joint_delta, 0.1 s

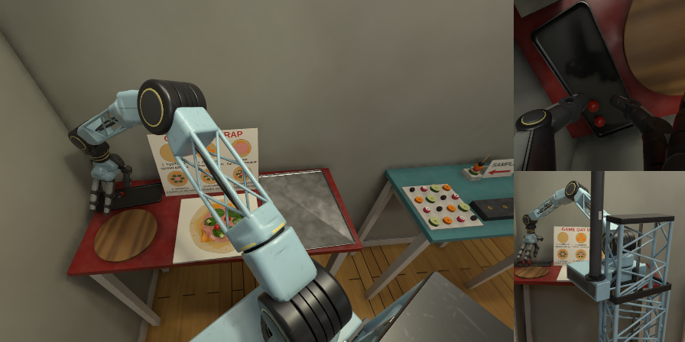R joints 1 58 29 70 -30 59 -95, 868 210 77, 0 -1 -100, -60 80 -1, 30, tips 0 -28 175, 30 122 159, 0 26 178, -30 125 157. Torso joints 586. Base. Camera 5 154 840, 56 -43 -71, -60 -80 0

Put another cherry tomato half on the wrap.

R472545499413493533477499t500500500i500503497m500499500r500501500 B500500500
